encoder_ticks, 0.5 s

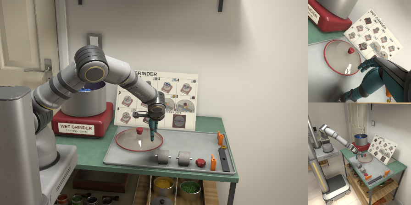R joints 95 42 40 100 16 31 -80, 356 -364 916, 0 0 -100, 100 0 0, 65, tips 13 0 105, 20 78 106, 5 78 105. Torso joints 579. Base. Camera -783 -438 1506, 93 6 -37, 8 -100 4
3132,2526,2505,3185,2232,2396,1142,65,13,0,105,20,78,106,5,78,105,579,0,0,2048

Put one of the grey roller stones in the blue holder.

3153,2627,2468,3072,2201,2447,1084,65,13,0,105,20,78,106,5,78,105,579,0,0,2048
